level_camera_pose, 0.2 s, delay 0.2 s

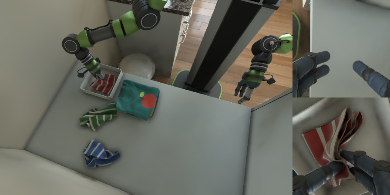R -300 751 430, -2 100 1, -76 -2 65, 0, tips 0 -5 140, 12 7 144, -12 7 144. L 414 704 276, -12 91 -40, -26 -42 -87, 34, tips 0 26 145, 12 -25 147, -12 -25 147. Base. Camera 831, -5 93 37, 100 5 0
R425688357498600501424498565000t500500500i500500500m500500500 L603676319488591460474458413034t500500500i500500500m500500500 B500500500

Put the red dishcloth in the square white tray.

R422693362495600504431494572000t500518490i500483491m500484492
